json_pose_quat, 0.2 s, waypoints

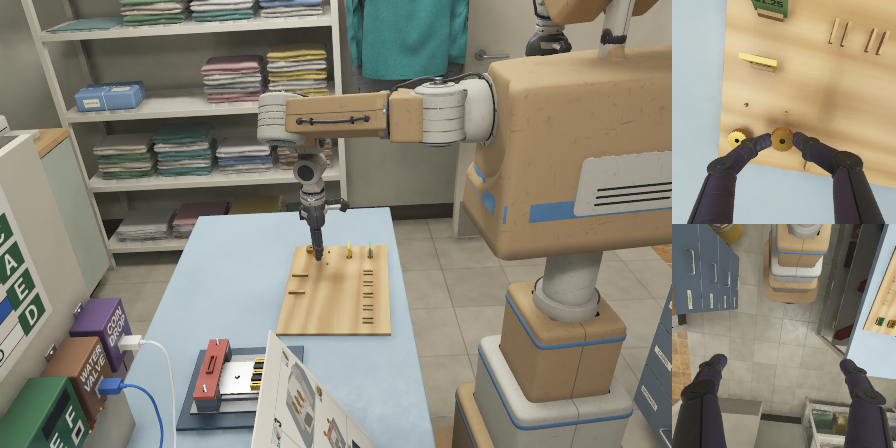R 343 -50 393, 0 0 -100, 0 100 0, 126, tips 0 -74 146, 0 74 147. L 309 499 49, 0 0 -100, -100 -9 0, 18, tips 0 16 145, 0 -19 146. Base. Camera -816 527 780, 86 -6 -50, -10 -99 -5
{"right": {"position": [0.343, -0.050, 0.393], "rotation": [0.001, 0.000, -1.000, 0.001], "gripper": 0.126, "thumb": [0.000, -0.074, 0.146], "index": [0.000, 0.074, 0.147]}, "left": {"position": [0.309, 0.499, 0.049], "rotation": [0.000, 0.737, -0.676, -0.001], "gripper": 0.018, "thumb": [0.000, 0.016, 0.145], "index": [0.000, -0.019, 0.146]}, "base": [0.000, 0.000, 0.000]}

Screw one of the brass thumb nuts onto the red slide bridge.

{"right": {"position": [0.344, -0.050, 0.393]}, "left": {"position": [0.263, 0.534, 0.079], "rotation": [0.000, 0.826, -0.564, 0.000], "gripper": 0.004, "thumb": [0.000, -0.009, 0.132], "index": [0.000, 0.019, 0.124]}, "base": [0.000, 0.000, -0.001]}
